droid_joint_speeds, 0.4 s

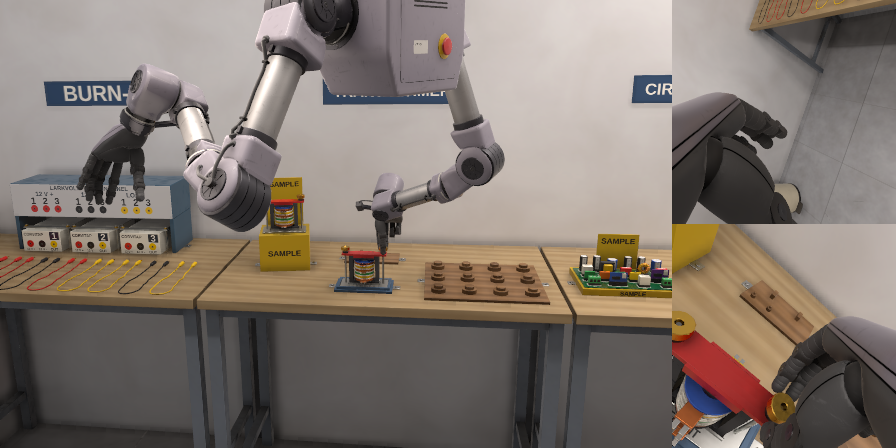R joints -22 11 90 -27 -52 75, 299 -419 117, -1 1 -100, 58 -82 -1, 27, tips 15 25 124, 22 67 125, 5 68 126, -12 42 61, -27 38 57. L joints -10 35 139 14 -100 15, 361 395 415, -16 28 -95, -99 -2 16, 96, tips 15 12 123, 26 -105 124, 5 -106 125, -16 -106 122, -40 -102 103. Torso joints 781. Base. Camera -731 1126 686, 59 -76 -26, -79 -61 -2

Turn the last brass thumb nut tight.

[-0.22, 0.47, 0.18, 1.54, 0.80, -2.27, 0.71, 0.000, 0.000, 0.000, 0.000, 0.000, 0.000, 0.000, 0.000, 0.000, 0.000, -0.002, 0.006, -0.001, -0.001, 0.006, 0.00, 0.00, 0.00, 0.00, 0.00, 0.00, 0.00, 0.000, 0.000, 0.000, 0.000, 0.000, 0.000, 0.000, 0.000, 0.000, 0.000, 0.000, 0.000, 0.000, 0.000, 0.000, 0.000, 0.000, 0.000, 0.000]
